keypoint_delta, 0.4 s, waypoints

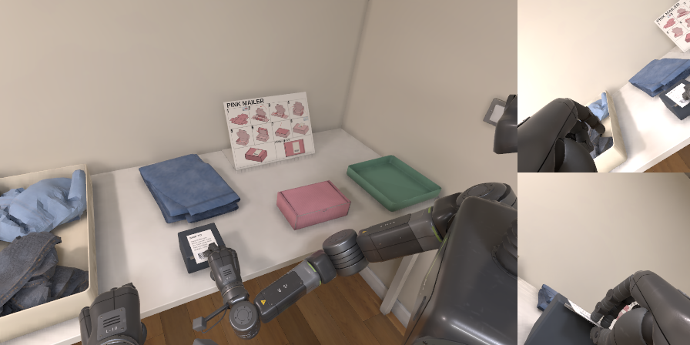R -107 711 598, -37 50 78, -21 -86 46, 2, tips 15 37 125, 24 54 126, 6 54 125, -10 40 66, -21 39 60. L -183 497 281, -17 90 39, 37 43 -82, 40, tips 15 -9 124, 15 -84 126, 6 -44 74, -10 -40 66, -21 -39 60. Base. Camera 791, 3 57 82, 100 -5 0

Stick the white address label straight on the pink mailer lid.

R501499496500496503502504499t506539477i495480489m498478487r500500495l500500496 L500500500501502497498498504t500501500m500500500r500500500l500500500
